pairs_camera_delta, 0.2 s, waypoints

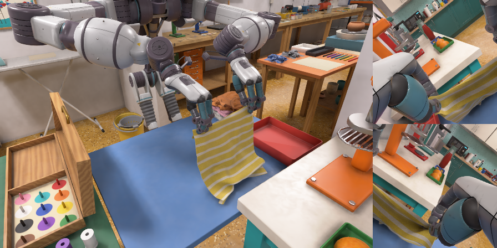R 44 7 698, 17 92 35, 58 19 -79, 0, tips 21 54 151, 29 70 154, 6 67 152. L 213 -58 787, 16 92 35, -41 -26 88, 0, tips 22 -53 151, 25 -71 154, 6 -64 152. Base. Camera 585, -5 -86 -51

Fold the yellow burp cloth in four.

R: position x=-7 y=+7 z=+19 rotation rx=+0.1 ry=-0.1 rz=+0.0 thumb thumb_x=+5 thumb_y=+27 thumb_z=-13 index index_x=-1 index_y=-21 index_z=-9 middle middle_x=+0 middle_y=-6 middle_z=-3 | L: position x=-7 y=+7 z=+19 rotation rx=+0.2 ry=-0.1 rz=+0.1 thumb thumb_x=+4 thumb_y=-28 thumb_z=-14 index index_x=+4 index_y=+23 index_z=-10 middle middle_x=+1 middle_y=+5 middle_z=-2
